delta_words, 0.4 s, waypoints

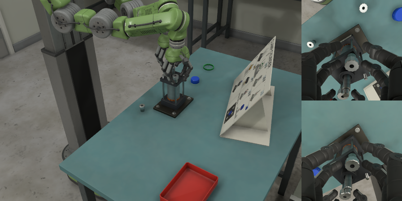R 71 746 1122, 0 100 0, -93 0 -36, 33, tips 18 -25 146, 18 24 147, -18 26 147, -18 -26 147. L 44 747 1243, 0 100 0, 94 0 35, 33, tips 19 25 147, 18 -24 147, -18 -26 147, -18 26 147. Base. Camera 935, -3 61 79, 100 5 0

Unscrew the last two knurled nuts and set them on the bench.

R left 15 down 1 away 1 cw 52 close 7t500505500i500494500m500495500r500505499 L right 15 down 1 near 1 cw 51 close 7t500495500i500506500m500505500r500495500 B500500500
